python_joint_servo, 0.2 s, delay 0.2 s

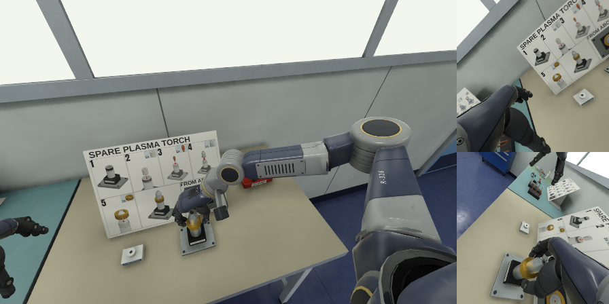R joints 34 95 -105 101 102 -38 -16, 433 -5 105, 0 0 -100, 24 97 0, 46, tips 15 16 124, 23 77 125, 6 77 125, -10 40 66, -22 39 59. L joints 84 61 -53 126 66 -101 20, 378 333 212, 0 0 -100, -100 0 0, 96, tips 15 12 123, 21 -106 124, 4 -106 125, -13 -107 122, -28 -104 102. Torso joints 541. Base. Camera 116 -23 614, 75 -21 -63, -27 -96 0
right.servo_j([0.587, 1.660, -1.829, 1.755, 1.786, -0.667, -0.282])
right.gripper.move(0.046)
right.move_thumb(0.015, 0.016, 0.124)
right.move_index(0.023, 0.077, 0.125)
right.move_middle(0.006, 0.077, 0.125)
right.move_ring(-0.010, 0.040, 0.066)
right.move_little(-0.022, 0.039, 0.059)
left.servo_j([1.473, 1.063, -0.926, 2.201, 1.151, -1.770, 0.354])
left.gripper.move(0.096)
left.move_thumb(0.015, 0.012, 0.123)
left.move_index(0.021, -0.106, 0.124)
left.move_middle(0.004, -0.106, 0.125)
left.move_ring(-0.013, -0.107, 0.122)
left.move_little(-0.028, -0.104, 0.102)
torso.move(0.541)
base.move(0.000, 0.000, 0.000)

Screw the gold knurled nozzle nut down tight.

right.servo_j([0.466, 1.424, -1.578, 1.431, 2.000, -1.231, -1.142])
right.move_little(-0.022, 0.040, 0.059)
